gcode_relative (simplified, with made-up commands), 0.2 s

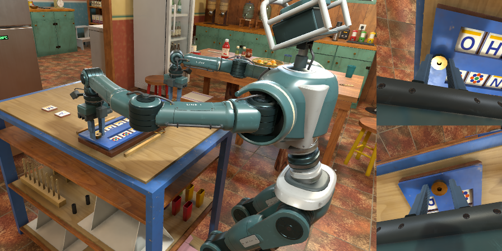R 601 -98 72, 1 -1 -100, -100 -5 -1, 38. L 575 381 73, 0 0 -100, 1 -100 0, 29. Base. Camera -190 925 557, 51 -74 -43, -81 -59 7

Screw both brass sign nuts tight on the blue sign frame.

T1 G91 G1 X-0.3 Y0.0 Z-0.1 A0.0 B0.0 C0.3 S18.2
T2 G91 G1 X0.0 Y0.0 Z0.0 A0.0 B0.0 C0.0 S18.1
